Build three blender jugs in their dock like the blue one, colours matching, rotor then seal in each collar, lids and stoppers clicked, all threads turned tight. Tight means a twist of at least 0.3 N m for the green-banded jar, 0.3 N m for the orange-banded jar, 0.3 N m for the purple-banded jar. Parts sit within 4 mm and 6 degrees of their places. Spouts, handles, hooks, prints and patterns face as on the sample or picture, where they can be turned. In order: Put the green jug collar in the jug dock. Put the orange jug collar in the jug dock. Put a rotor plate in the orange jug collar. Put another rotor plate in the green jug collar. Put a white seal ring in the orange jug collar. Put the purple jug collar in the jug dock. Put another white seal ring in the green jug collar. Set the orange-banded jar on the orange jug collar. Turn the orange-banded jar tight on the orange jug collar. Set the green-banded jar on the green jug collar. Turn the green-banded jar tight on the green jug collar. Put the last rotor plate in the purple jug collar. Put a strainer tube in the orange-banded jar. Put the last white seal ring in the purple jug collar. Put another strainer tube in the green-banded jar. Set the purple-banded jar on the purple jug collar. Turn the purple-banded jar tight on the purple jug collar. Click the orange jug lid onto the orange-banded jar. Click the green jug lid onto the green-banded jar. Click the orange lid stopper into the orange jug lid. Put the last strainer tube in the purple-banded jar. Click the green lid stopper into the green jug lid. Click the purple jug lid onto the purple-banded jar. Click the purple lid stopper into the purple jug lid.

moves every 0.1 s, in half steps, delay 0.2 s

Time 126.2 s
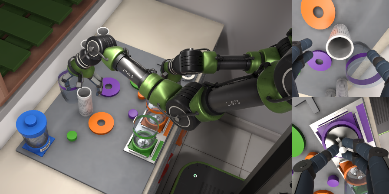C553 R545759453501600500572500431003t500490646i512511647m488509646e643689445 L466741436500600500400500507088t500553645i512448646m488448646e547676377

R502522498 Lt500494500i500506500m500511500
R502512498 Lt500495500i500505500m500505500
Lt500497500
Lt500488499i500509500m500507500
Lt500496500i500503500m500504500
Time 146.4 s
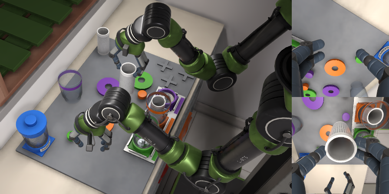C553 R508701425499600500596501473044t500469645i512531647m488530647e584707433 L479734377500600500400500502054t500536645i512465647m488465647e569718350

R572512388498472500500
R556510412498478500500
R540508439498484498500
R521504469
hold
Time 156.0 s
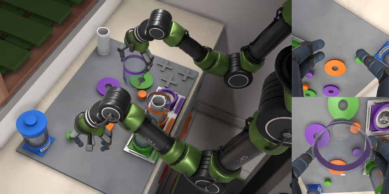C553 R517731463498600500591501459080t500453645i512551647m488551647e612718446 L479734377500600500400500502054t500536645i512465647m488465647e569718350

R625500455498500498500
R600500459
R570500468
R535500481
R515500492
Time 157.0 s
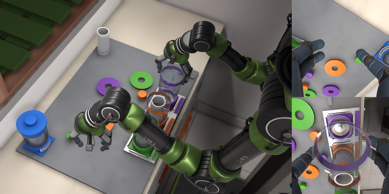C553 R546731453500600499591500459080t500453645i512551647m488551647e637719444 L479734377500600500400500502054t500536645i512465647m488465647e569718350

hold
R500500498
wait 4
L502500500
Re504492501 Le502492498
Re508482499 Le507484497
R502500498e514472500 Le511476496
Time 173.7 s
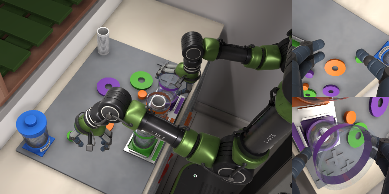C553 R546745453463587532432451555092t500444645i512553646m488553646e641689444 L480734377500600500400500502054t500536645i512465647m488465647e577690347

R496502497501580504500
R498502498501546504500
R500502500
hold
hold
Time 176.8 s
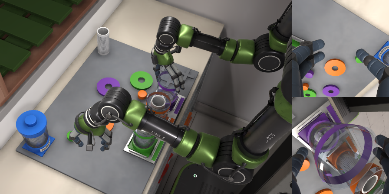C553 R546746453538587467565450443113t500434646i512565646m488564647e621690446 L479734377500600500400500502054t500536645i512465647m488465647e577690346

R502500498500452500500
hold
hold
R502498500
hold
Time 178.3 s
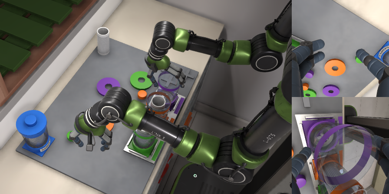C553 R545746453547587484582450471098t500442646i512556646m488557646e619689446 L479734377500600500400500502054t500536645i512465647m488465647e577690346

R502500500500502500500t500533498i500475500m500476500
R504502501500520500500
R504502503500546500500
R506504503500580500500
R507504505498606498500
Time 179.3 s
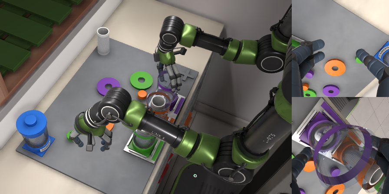C553 R546746454512587452522451416093t500444645i512553646m488554646e627690445 L480734377500600500400500502054t500536645i512465647m488465647e577690346

R508504499498630500500
R509504497498630500500
R507506497496628499500
R507506495496628501500
R505504495498628502500
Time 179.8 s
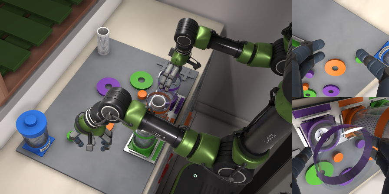C553 R546746453466587464442451435093t500444645i512553646m488554646e639689442 L480734377500600500400500502054t500536645i512465647m488465647e577690347

R503506494498630502500
R503506494498628502500
R503506494498622502500
R501506494497614504500
R501504496499598504500
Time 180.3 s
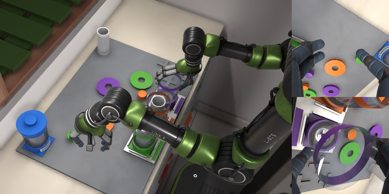C553 R546746453451587507414451511093t500443645i512553646m488554646e644689443 L480734377500600500400500502054t500536645i512465647m488465647e577690347

R500504498499580504500
R500504498499558504500
R500504500499540504500
R502504500499524504500
hold
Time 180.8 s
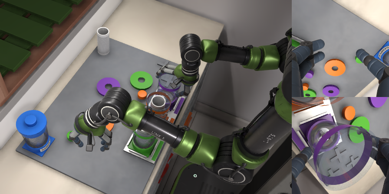C553 R546746453463587532432451555093t500443645i512552646m488554646e641689444 L479734377500600500400500502054t500536645i512465647m488465647e577690347

hold
hold
R500504502499518506500
R500504502499530506500
R500504502499530506500
hold
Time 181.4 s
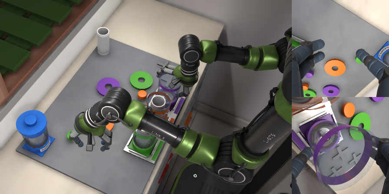C553 R546746453466587534435451559092t500444645i512552646m488554646e640689444 L480734377500600500400500502054t500536645i512465647m488465647e577690347

Ri500480500m500477500
R502504502
hold
Rt500524500i500485501m500482501 L502500502t500504500i500496500m500496500
Rt500508501i500495501m500494501 L502506512t500513500i500487500m500487500
R502504502501506508500t500499500i500501500m500501500 L504514529t500521500i500479500m500479500
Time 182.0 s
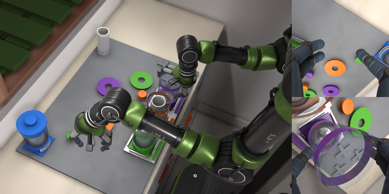C553 R546746452469588537439452563091t500445645i512550646m488554646e639689444 L479734377500600500400500502055t500536645i512465647m488465647e577690347

Rt500498500i500502500m500502500 L505532557500502500500t500522500i500477500m500477500
R502502502499504508500t500497500i500503500m500502500 L507550582500504500500
R503500505499500506500t500497500i500503500m500503500 L508570601
R504498503499488504500t500490500i500513500m500509500 L509582609500504502500t500503500
R505498505500450502500t500490501i500514500 L509590611500504502500
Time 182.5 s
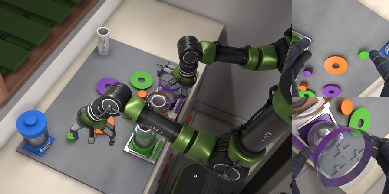C553 R546746453467587537441450564099t500440645i512554646m488558646e641689444 L480742390501600500400501503104t500561645i512440647m488440647e574689349

R505498505500412502500t500494500i500512499m500505500 L509590611
R505498505500386500500t500501500i500503500 L507582606502504500500
R503498505500378500500t500503500i500498500 L508568601502504500500
R503500505500376500500 L506548578
R501500504500376500500 L505532556
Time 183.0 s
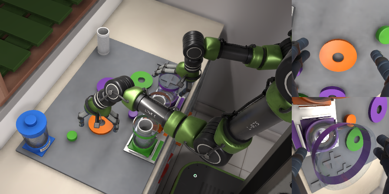C553 R546746453451587510415450517115t500434645i512567646m488565646e645689443 L482761415500600499400500506106t500562646i512439647m488439647e564686360

R501500504502378500500 L504516529
R501496504502388500500
R501478506502420498500
R502454512503452496500
R502426537509458493500
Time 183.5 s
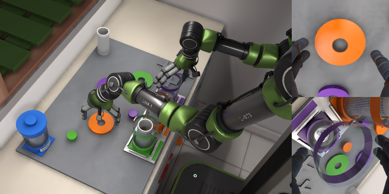C553 R546745454460587469432450447114t500434645i512565646m488565646e641689442 L482766422500600500400500506106t500562646i512439647m488439647e561684365

R498412562514442488500
R489426585525418486500 L500498498
R477454592531400485500
R461480583536390488500
R445492568540388492500
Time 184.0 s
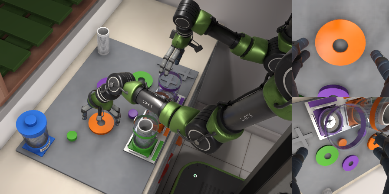C553 R545731468484593467464463414114t500434645i512565646m488565646e628690445 L482766422500600500400500506106t500562646i512439647m488439647e561684365

R426496545540386500500
R413500527540388506500
R406518507533400511500
R412544496526416514500
R436584492516444513500
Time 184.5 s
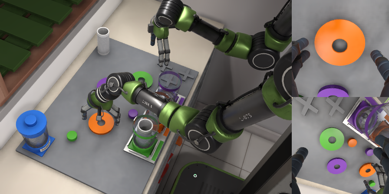C553 R529730479504600492543491410114t500434645i512565646m488565646e617689447 L482766422500600500400500506106t500562646i512439647m488439647e561684365

R463618492509468509500
R487642494
R497642493
R503616494500498502500
R503580494
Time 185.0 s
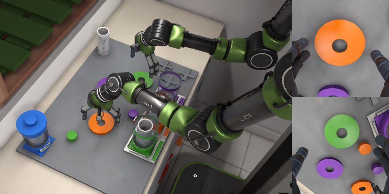C553 R520755479501600500566500424114t500434645i512565646m488565646e616689447 L482766422500600500400500506106t500562646i512439647m488439647e561684365

R503542496
R503518496
hold
hold
hold
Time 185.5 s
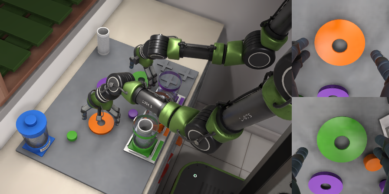C553 R520766478500600500566500425114t500434645i512565646m488565646e614689448 L482766422500600500400500506106t500562646i512439647m488439647e561684365

L502506498500502500500
L503512496
L503522496
L502526498
L500524498
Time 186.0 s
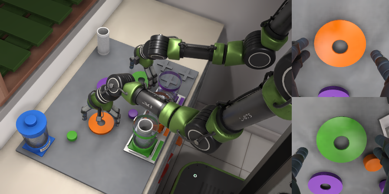C553 R520766478500600500566500425114t500434645i512565646m488565646e614689448 L482768422500600500400500507106t500562646i512439647m488439647e561684365

L502516500
hold
hold
hold
L500500498t500496500i500503500m500503500
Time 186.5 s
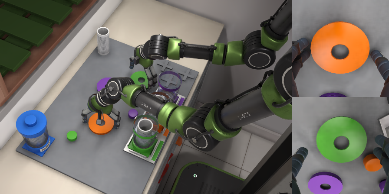C553 R521766478500600500566500425114t500434645i512565646m488565646e614689448 L482771422500600500400500507106t500562646i512439647m488439647e560684367

Lt500495500i500504500m500504500
Lt500495500m500504500
Lt500495500i500504500m500504500
Lt500495500i500504500m500504500
Lt500495500i500504500m500505500
Lt500500501i500504500m500499500
Lt500496500i500502500m500502500
Lt500489501i500506501m500507501
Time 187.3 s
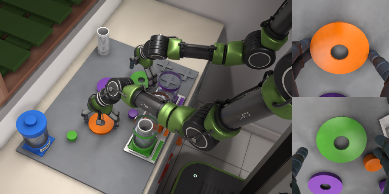C553 R521766478500600500566500425114t500434645i512565646m488565646e614689448 L482772422500600500400500507095t500556646i512445647m488444647e559683367

Lt500482500i500511501m500513501
L502496498t500483500i500513501m500514501
L502486498t500483500i500514501m500515501
L504470499i500515501
L514440500500502500500
L530412503500506500500
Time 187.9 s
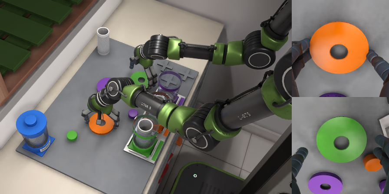C553 R520766478500600500566500425114t500434645i512565646m488565646e614689448 L482770422500600500400500507091t500553646i512445647m488445647e560684366

L556380505500510500500
L580360507500516500500
L598352509500518500500
L606358509500520500500
L610382509500520498500
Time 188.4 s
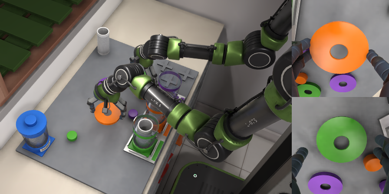C553 R521766478500600500566500425114t500434645i512565646m488565646e614689448 L492747423499600500401499514091t500553646i512445647m488445647e572688357

L610410509500520498500
L608444511498520498500
L608472511498520498500
L606500511500520498500
L600518510500520498500
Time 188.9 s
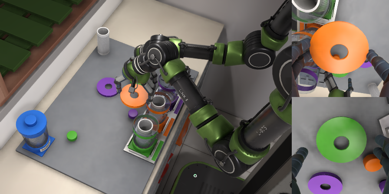C553 R521766478500600500566500425114t500434645i512565646m488565646e614689448 L516726425499600500404499529091t500553646i512445647m488445647e581690349

L578526506500516500500
L554526504500510500500
L528518502
hold
hold
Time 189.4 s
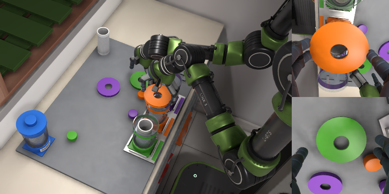C553 R521766478500600500566500425114t500434645i512565646m488565646e614689448 L534730427499600500408499540091t500553646i512445647m488445647e585690342

L502500498
hold
Rt500504500i500496500m500496500 Lt500479499i500518500m500518500
R502504498t500510502i500492502m500491502 L502504500t500465495i500529498m500529498
R503510496500502502500t500503500i500497500m500497500 L502510500500502498500t500457492i500535497m500535497
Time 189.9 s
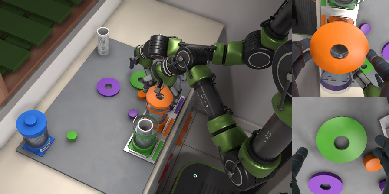C553 R521766478500600500566500425113t500435645i512564646m488564646e614689448 L534730427500600500408500540091t500553646i512445647m488445647e585690342

R503522496t500512501i500491501m500490501 L502520502i500536497m500536497
R502528498t500498499i500501499m500502499 L502524500t500457491i500537496m500537496
R502526498 L502522498
R502516498t500494499 L500516498
R502508498 L502514498
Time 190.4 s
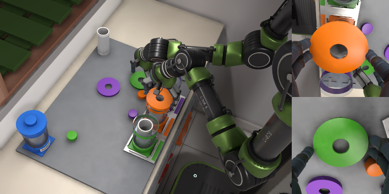C553 R521770478500600500565500424100t500441646i512559647m488559647e613688448 L534734427501600500409500541088t500551645i512445647m488445647e586690342

Ri500501500m500501500 L502516498
L502516498
L502520498
L502522498
L502522498
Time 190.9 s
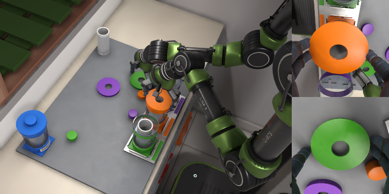C553 R521771478499600500565500424106t500438645i512561646m488561646e613688448 L534736427501600500409501541089t500551645i512445647m488445646e585690342

L504516499
L505510497
L505504497
L505498497
L504498499
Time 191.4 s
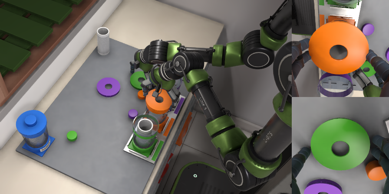C553 R521771478499600500565500424106t500438645i512561646m488561646e613688448 L534736427501600500409501541089t500550645i512445646m488445646e585690342

L504498499
hold
hold
hold
Rt500504500i500495500m500495500 Lt500467495i500528499m500528499
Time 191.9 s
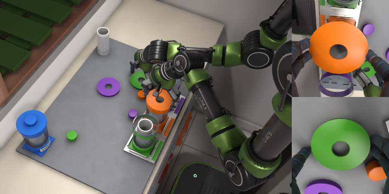C553 R521771478499600500565500424106t500438645i512561646m488561646e613688448 L534736427501600500409501541088t500550645i512445646m488445646e585690342

Rt500505500m500494500 Lt500489500i500509501m500509501
Rt500505500i500494500m500494500 Lt500501500i500499500m500499500
Rt500505500i500494500m500494500 Lt500502500i500498500m500498500
Rt500505500i500494500m500494500 Lt500503500i500497500m500497500
Rt500501500i500499500m500494500 Lt500503500i500496500m500496500
Rt500504501i500497501m500497501 Lt500509500i500494500m500494500
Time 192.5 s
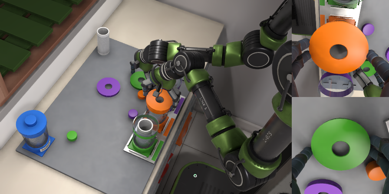C553 R521771478499600500565500424094t500444645i512555646m488555646e613688448 L534736427501600500409501541094t500553645i512443646m488443646e586690342

Rt500511501i500492501m500492501 Lt500509500i500497500m500497500
Rt500518501i500487501m500488501 Lt500506500i500501500m500501500
Rt500518500i500486500m500487500 Lt500501500i500502500m500502500
R500496500t500518500m500486500 L500496498
R500484500i500486500 L499480496500498500500
